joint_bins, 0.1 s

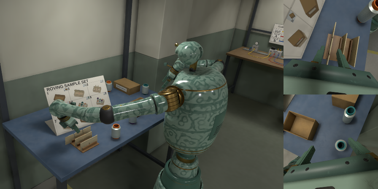R joints 53 89 -49 129 -117 68 -8, 427 -338 166, 43 26 -86, 51 -86 0, 110. L joints 75 55 -69 45 -109 113 -144, 518 468 84, -4 -49 -87, -100 7 0, 40. Torso joints 338. Base. Camera -463 1256 937, 51 -74 -44, -80 -60 9

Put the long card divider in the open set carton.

128 128 128 128 128 128 128 255 122 127 130 131 131 121 133 92 128 128 128 128
